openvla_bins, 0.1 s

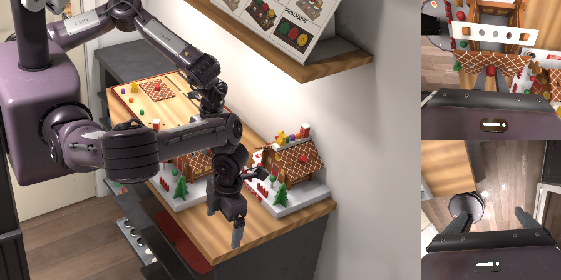R 31 209 1368, -6 80 59, 48 55 -69, 110. L -6 25 1680, -5 80 59, 84 -28 46, 20. Base. Camera 1169, 6 -80 -59

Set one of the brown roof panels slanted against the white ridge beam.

128 128 128 128 128 128 255 127 130 131 128 128 128 0 128 128 128
